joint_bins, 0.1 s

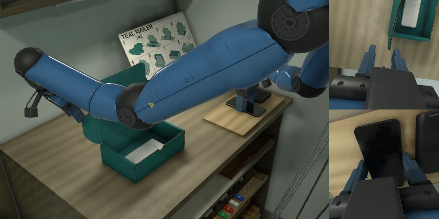R joints 31 14 76 0 -90 -29, 457 -443 26, 0 0 -100, -5 -100 0, 73. L joints 9 44 58 28 -103 -96, 673 207 217, 2 -45 -89, -100 3 -4, 35. Torso joints 744. Base. Camera -90 706 774, 55 -65 -53, -77 -64 -1

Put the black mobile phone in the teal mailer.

128 126 137 129 123 126 170 128 128 128 128 128 128 95 128 128 128 128
